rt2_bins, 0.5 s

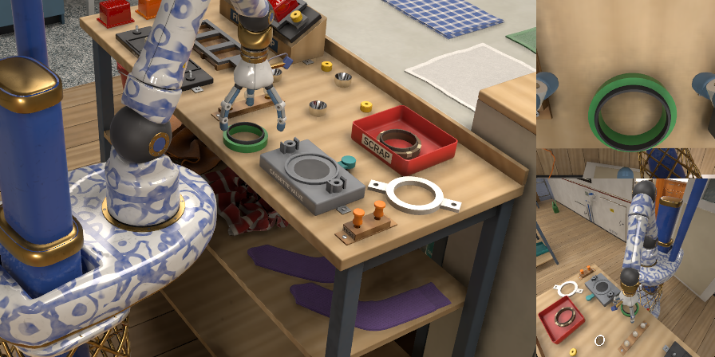R 442 122 54, 0 -1 -100, -62 -79 1, 127, tips 0 -72 147, 62 36 147, -62 36 146. Base. Camera -722 -1158 1099, 57 59 -57, 74 -67 5

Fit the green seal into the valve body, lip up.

0 114 124 120 128 128 128 26 128 128 128 128 128 128 128 128 128 128 128 128
